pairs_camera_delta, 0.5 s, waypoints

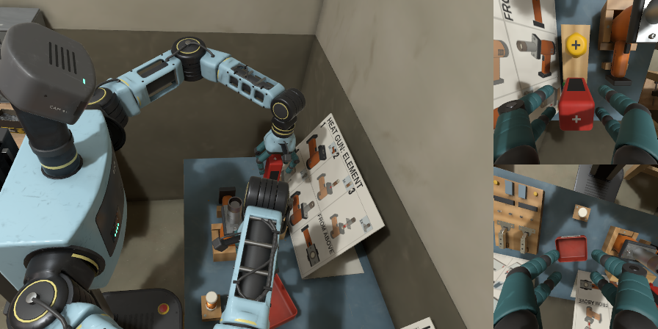R 13 205 746, -9 67 73, -38 -70 60, 44, tips 19 -30 131, 19 30 131, -19 30 131, -19 -30 131. L 81 2 1024, -10 68 73, -99 3 -16, 62, tips 19 39 131, 19 -39 131, -19 -39 131, -19 38 131. Base. Camera 946, 9 -67 -73

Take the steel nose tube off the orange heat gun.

R: position x=+0 y=+0 z=+0 grip=+1 thumb thumb_x=+0 thumb_y=+0 thumb_z=+0 index index_x=+0 index_y=+0 index_z=+0 middle middle_x=+0 middle_y=+0 middle_z=+0 ring ring_x=+0 ring_y=-1 ring_z=+0 | L: position x=-20 y=-23 z=-80 rotation rx=-0.8 ry=+15.1 rz=+15.2 grip=-19 thumb thumb_x=+0 thumb_y=-9 thumb_z=+0 index index_x=+0 index_y=+11 index_z=+0 middle middle_x=+0 middle_y=+11 middle_z=+0 ring ring_x=+0 ring_y=-10 ring_z=+0 | base forward=+0 left=+0 turn_left=+0.0
